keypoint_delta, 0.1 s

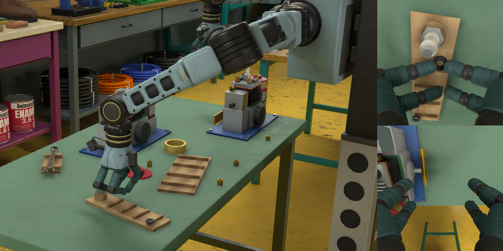R 86 440 1997, 0 100 1, -89 0 46, 75, tips 19 -45 131, 19 46 131, -19 46 131, -19 -45 131. L -146 623 1302, 0 100 0, 52 0 85, 7, tips 19 12 109, 19 -12 109, -19 -5 107, -19 13 107. Base. Camera 648, 1 32 95, 100 -3 0

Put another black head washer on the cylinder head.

R500500500496500502504500498t500500500i500500500m500500500r500499500 L500448503496500493503500506t500497499i500503498m500500500r500500500 B500500500
